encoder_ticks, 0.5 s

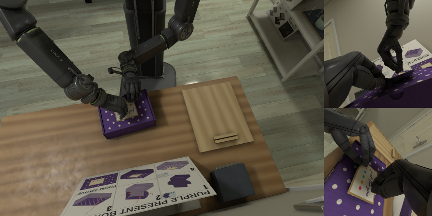R joints 97 25 -135 84 -22 25 90, 526 -61 906, 13 4 -99, -6 100 4, 0, tips 12 34 104, 18 42 105, 4 41 105, -10 42 102, -23 44 92. L joints 4 -1 -57 82 -99 -71 113, 471 -31 898, 90 6 -44, -40 -31 -86, 0, tips 12 -34 104, 17 -43 105, 4 -44 106, -11 -38 103, -23 -40 92. Torso joints 788. Base. Camera 839 91 1636, -41 1 -91, -2 100 2
3153,2338,517,3009,1797,2329,3069,0,12,34,104,18,42,105,4,41,105,-10,42,102,-23,44,92,2097,2036,1404,2981,922,1239,3336,0,12,-34,104,17,-43,105,4,-44,106,-11,-38,103,-23,-40,92,788,0,0,2048

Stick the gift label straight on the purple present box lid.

3117,2329,519,3006,1793,2302,3057,0,13,38,103,18,39,104,4,40,105,-10,43,102,-23,45,92,2098,2038,1402,2973,921,1241,3346,0,12,-42,101,17,-38,103,4,-37,102,-11,-38,102,-23,-40,92,788,0,0,2048
